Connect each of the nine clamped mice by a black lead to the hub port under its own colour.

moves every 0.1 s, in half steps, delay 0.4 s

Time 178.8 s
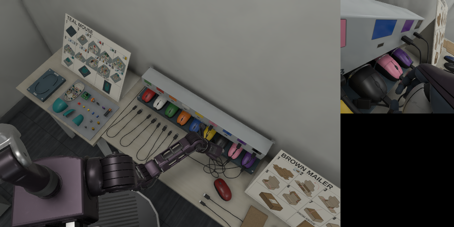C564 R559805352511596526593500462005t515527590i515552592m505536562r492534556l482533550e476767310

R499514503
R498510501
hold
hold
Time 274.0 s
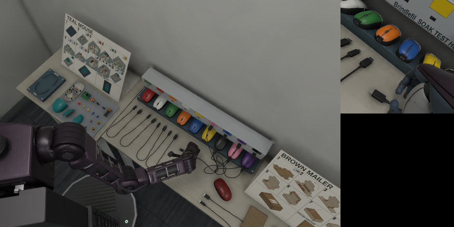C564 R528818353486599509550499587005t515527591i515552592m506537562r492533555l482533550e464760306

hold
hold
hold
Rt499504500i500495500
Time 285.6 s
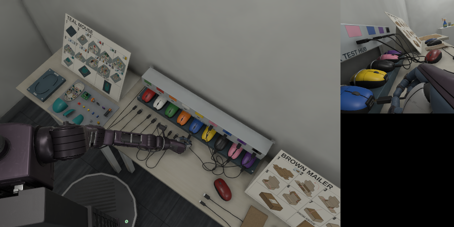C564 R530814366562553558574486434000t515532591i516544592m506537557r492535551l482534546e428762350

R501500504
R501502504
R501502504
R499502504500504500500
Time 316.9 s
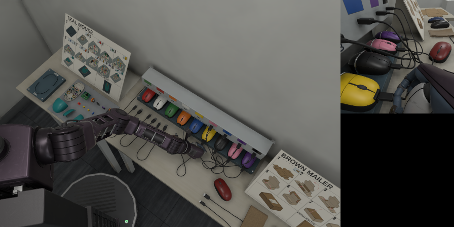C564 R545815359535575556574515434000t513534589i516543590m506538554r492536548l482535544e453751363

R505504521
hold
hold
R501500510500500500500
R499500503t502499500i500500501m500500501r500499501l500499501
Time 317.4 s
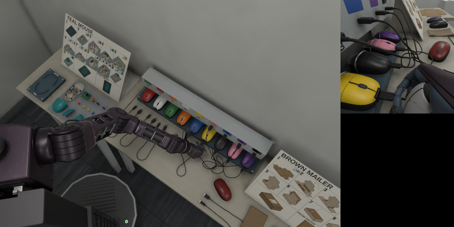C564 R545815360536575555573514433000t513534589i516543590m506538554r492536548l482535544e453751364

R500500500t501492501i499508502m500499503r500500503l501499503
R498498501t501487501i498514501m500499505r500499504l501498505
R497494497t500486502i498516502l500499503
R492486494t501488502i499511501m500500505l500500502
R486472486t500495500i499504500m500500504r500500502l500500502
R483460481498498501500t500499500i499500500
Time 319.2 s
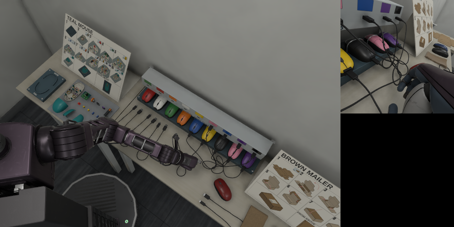C564 R531806339513594532593500463014t514521591i514558592m506537562r492534555l482533550e440760354

hold
R498500501500500500500
hold
hold
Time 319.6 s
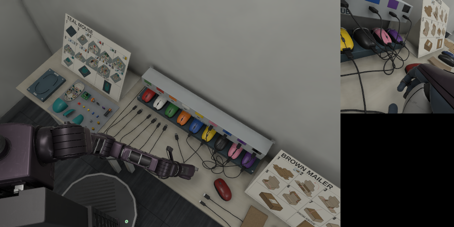C564 R527807330505596527598500482014t514521591i514558592m506537562r492534555l482533550e438765342

hold
R497500503
hold
hold
R498500501
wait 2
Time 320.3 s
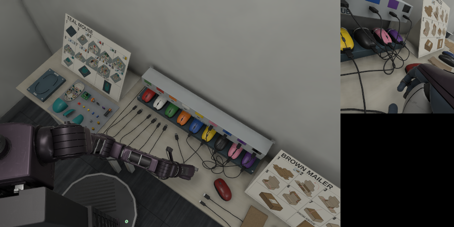C564 R527807330505596528598500482014t514521591i514558592m506537562r492534555l482533550e438765342

B503503500
B510511500
B521523500
B531534500
B537541500
B539543500
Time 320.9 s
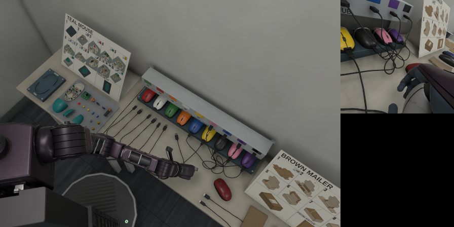C564 R527807330505596528598500482014t514521591i514558592m506537562r492534555l482533550e438765342

B537540500
B531534500
B521524501
B510511501
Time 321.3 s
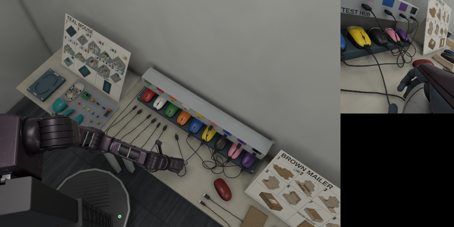C564 R512807339505596528598500482014t514521591i514558592m506537562r492534555l482533550e423765351

hold
hold
hold
hold
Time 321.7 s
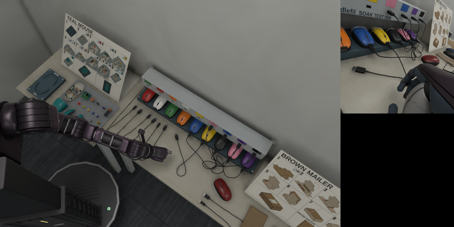C564 R496807350505596527598500482014t514521591i514558592m506537562r492534555l482533550e408765361

hold
hold
hold
hold
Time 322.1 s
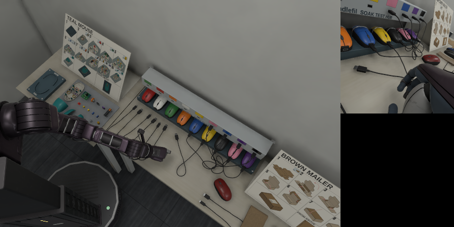C564 R497808350505596528598500482014t514521591i514558592m506537562r492534555l482533550e407765361

hold
hold
R514502514499494496500
R530506530495490493500
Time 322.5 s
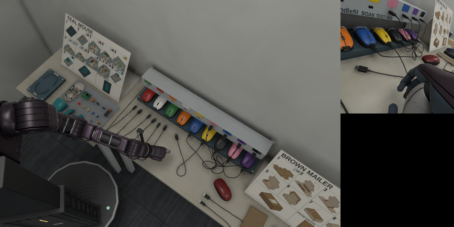C564 R496807350505596528598500482014t514521591i514558592m506537562r492534555l482533550e407765361

R553510547494482489500
R565510560492478488500
R571512564491476486500
R569514565491476486500
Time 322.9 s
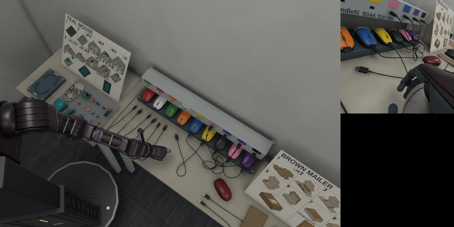C564 R497808351505596527599499484014t514521591i514558592m506537562r492534555l482533550e407765361

R553522554493480487500
R534530541497486491500
R514534527
R503530516
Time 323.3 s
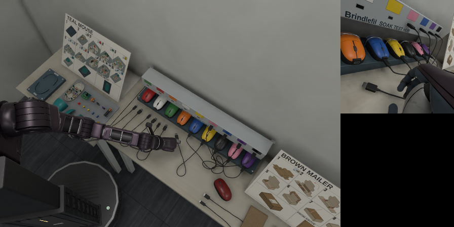C564 R510810362509597523600491498014t514521591i514558592m506537562r492534555l482533550e416764361

R498520507
hold
hold
hold
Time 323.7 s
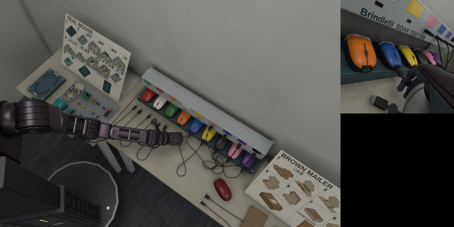C564 R516816369512597522599486507014t514521591i514558592m506537562r492534555l482533550e423763359

R498498501
hold
R498506505
R498518511500498500500
R498526513
R499530509
R498524505
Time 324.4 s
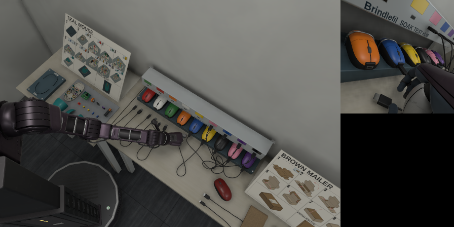C564 R516818370512597522599486506014t514521591i514558592m506537562r492534555l482533550e423762358

hold
hold
hold
Rt500503500i500495500
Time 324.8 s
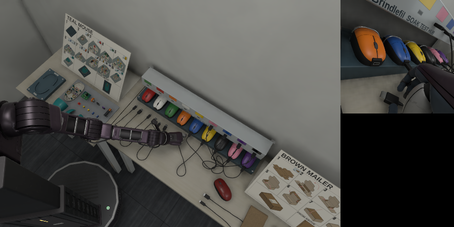C564 R516822372512597522599486507014t514521591i514558592m506537562r492534555l482533550e425762358

hold
Ri500495500
Rt500502501i501495500
Rt500502501i501495500
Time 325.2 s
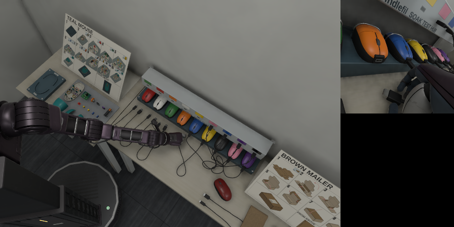C564 R516823372512597522599486507013t514522590i514558592m506537562r492534555l482533550e425762357

Rt500502501i501495500
Rt500502499i501495498
Rt501512494i502487491m500500498r500500498l500500498
Rt502521488i504480484m500500497
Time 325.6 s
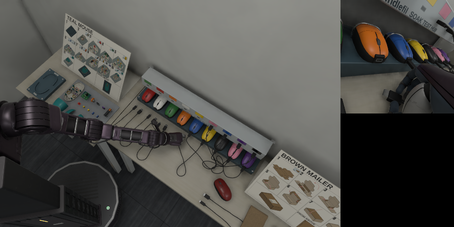C564 R516823372512597522599486507007t515525590i515552592m506537562r492534555l482533550e425762357

Rt503524486i503479483r500500497l501500498
Rt504525484i500478483m500500497l501500498
Rt504525484m500500497r500500498
Rr500500498l500500498
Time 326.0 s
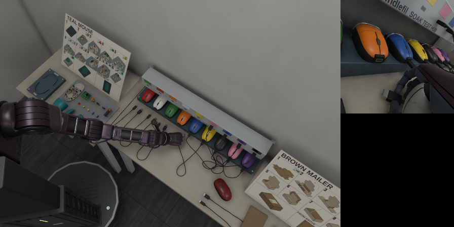C564 R516823372512597522599486507005t515525590i519549591m506537561r492534554l482533549e425762357

Ri505477482m500500497r500500498l500500498
hold
Rm500500498r500500498l500500498
Rl502497503
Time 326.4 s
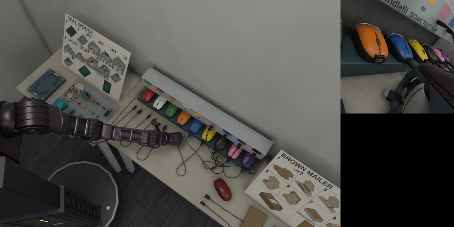C564 R516823372512597522599486507005t515526590i516550592m506537558r492534552l483533547e425762357

Rm500500499
hold
Rl501499502
hold
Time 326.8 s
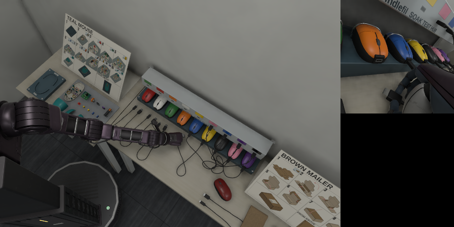C564 R516823372512597522599486507005t515526590i515550592m506537555r492534549l482533545e425762357

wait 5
R494492500
R490480501e487500517
R491462503498508501500
R493444505499518503500
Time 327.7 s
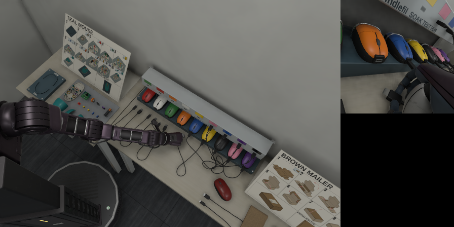C564 R516823372512597522599486507005t515526591i515550592m506537554r492534549l484530549e425762357

R512426504500536506500
R533410503501550510500
R552402503502558512500
R558402501502560512500
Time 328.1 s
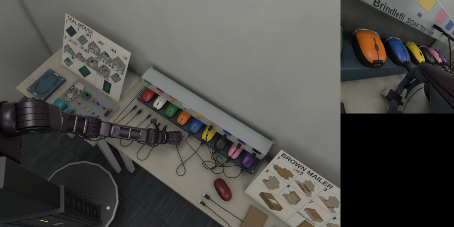C564 R515819372512597521599487505005t516526591i515550592m506537554r492534549l484530549e423762360

R558406501504558511500
R554414502503554509500
R548436509503540508500
R538464518501526504500
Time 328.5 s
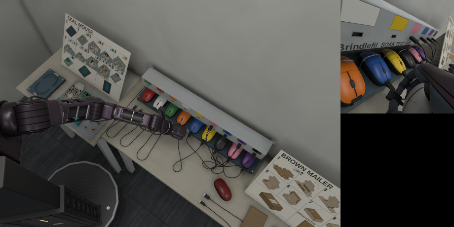C564 R522803373512597519596493474005t516526591i515550592m506537554r492534549l484530549e426753377

R528490524
R519502525500504500500
R510504516
hold
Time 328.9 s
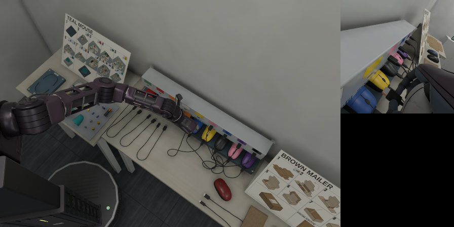C564 R531789374512598517584500445005t516526591i515550592m506537554r492534549l484530549e439735389

R498498501
hold
hold
hold
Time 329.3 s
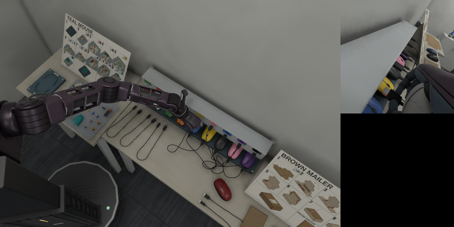C564 R535789378512598517582500442005t516526591i515550592m506537554r492534549l484530549e444732387

hold
R497498497
hold
hold
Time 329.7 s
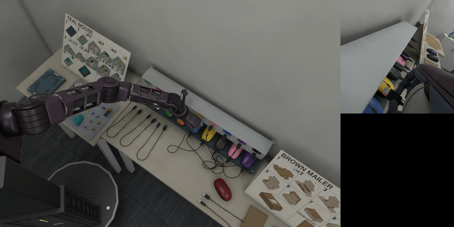C564 R535789378512598517582500443005t516526591i515550592m506537554r492534549l484530549e444732387

hold
hold
R501500504497494499500
R502502506495488498500
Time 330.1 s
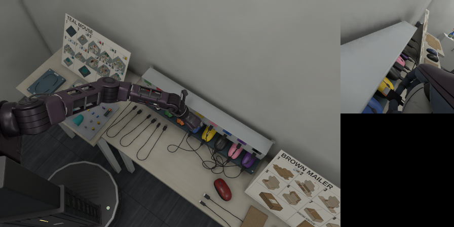C564 R535789378512598517582500443005t516526591i515550592m506537554r492534549l484530549e444732387

R505500507495488498500
R502500506
R502498506
R502498506
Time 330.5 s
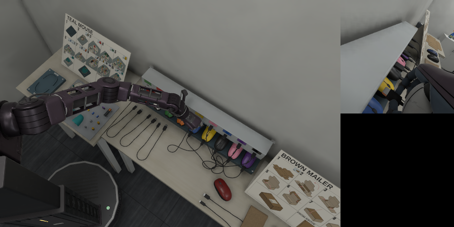C564 R535789378512598516583499444005t516526591i515550592m506537554r492534549l484530549e444733387

R502498506
R502498506500502500500
R502498506500506500500
R503498509500510500500
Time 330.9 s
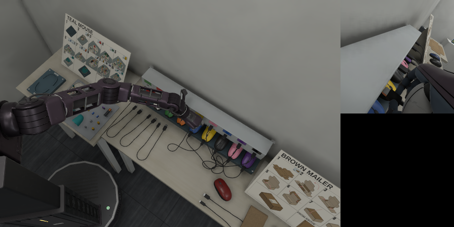C564 R536790379512598515585498448005t516526591i515550592m506537554r492534549l484530549e444733386

R503498509500512500500
R504498511500510500500
hold
R501500508
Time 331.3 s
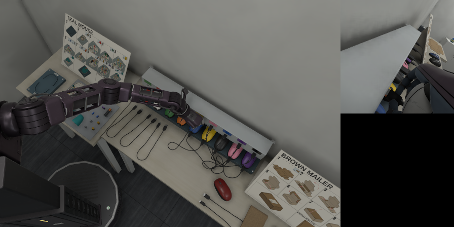C564 R537789380512598515584498446005t516526591i515550592m506537554r492534549l484530549e445733386

hold
hold
R498502507503500497500
R498502507507500495500
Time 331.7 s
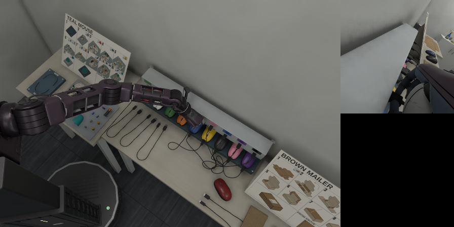C564 R538789381513598514581498441004t514526591i515550592m506537554r492534549l484530549e446732385

R498502507512500492500
R498500507514500491500
R498500507515500488500
R498500507515500488500e492500507
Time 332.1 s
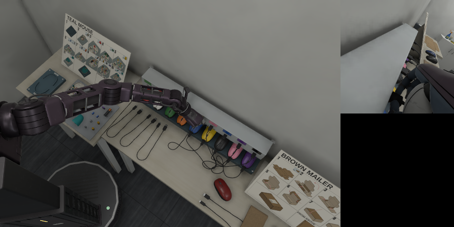C564 R538789381514598515581497441004t514526591i515550592m506537554r492534549l484530549e446732385

R498502505514500491500
R498500505512500492500
hold
R498500507505500496500
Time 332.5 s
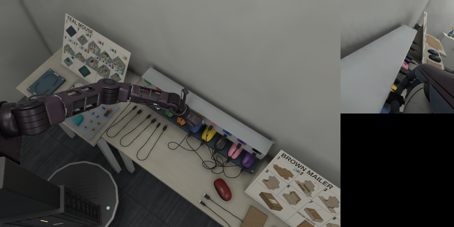C564 R538789381520595523581498441004t513526591i515550593m506537554r492534549l484530549e444733386

hold
hold
hold
hold
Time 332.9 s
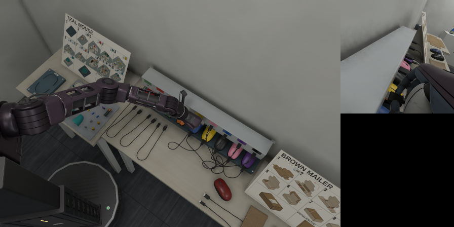C564 R538789381524592529580498441004t513527591i515550593m506537554r492534549l484530549e443734387

R499500509500502500500
R500500511500504500500
R500500513500506500500
R503500514500506500500
R503500516
R503500514
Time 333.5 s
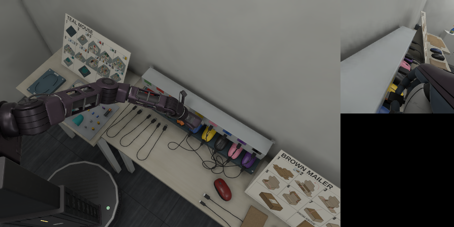C564 R538789381525592530580498440004t513527591i515550593m506537554r492534549l484530549e442734387

hold
hold
hold
hold
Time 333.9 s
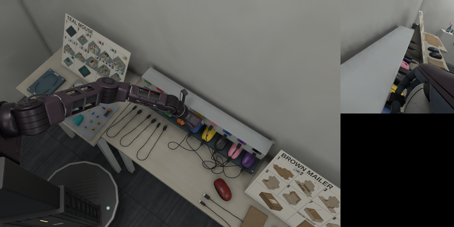C564 R539789382526592529578498437004t512527590i515550593m506537554r492534549l484530549e443733387

R499500509500504500500
R500500511500506500500
R500500511500508500500
hold
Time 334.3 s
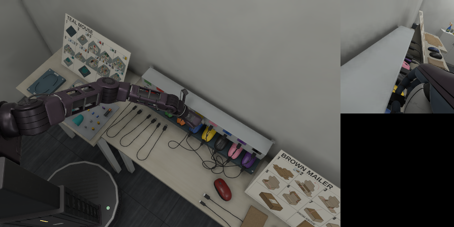C564 R539789383526592529578498437004t512527590i515550593m506537554r492534549l484530549e443733387

R502500512500504500500
hold
R502500512
hold
